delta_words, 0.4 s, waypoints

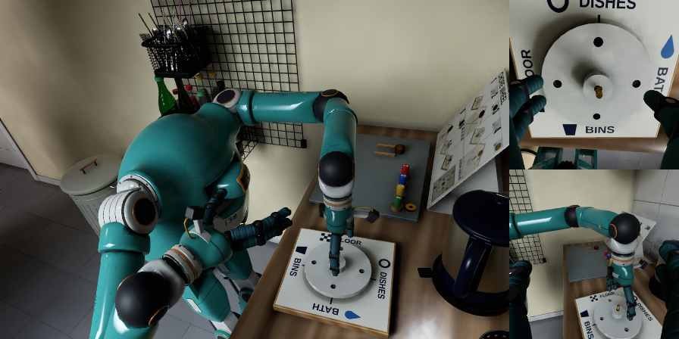R -74 424 467, 62 7 78, 78 -4 -62, 126, tips 0 -75 146, 12 74 147, -12 74 147. L 103 673 557, 2 100 -4, -38 -3 -93, 103, tips 0 61 146, 12 -59 147, -12 -59 147. Base. Camera 777, -9 59 80, 99 15 0

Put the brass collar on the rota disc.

R away 1 L right 40 up 19 away 34 tipnear 13 cw 3 tipright 10 close 29t500489500i500518496m500519494 B500500500
